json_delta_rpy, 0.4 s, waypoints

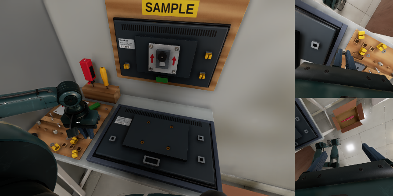R 305 -325 317, 0 -1 -100, 0 -100 1, 110. L 301 372 61, 0 0 -100, -37 93 0, 12. Base. Head 24 41. Camera 106 34 530, 69 31 -66, 41 -91 0

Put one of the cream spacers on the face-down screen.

{"right": {"position": {"x": 0.1, "y": 0.4, "z": 0.4}}, "left": {"position": {"x": 82.0, "y": -129.6, "z": 49.6}, "rotation": {"roll": -0.3, "pitch": 0.0, "yaw": 0.0}, "grip": 0.07}}
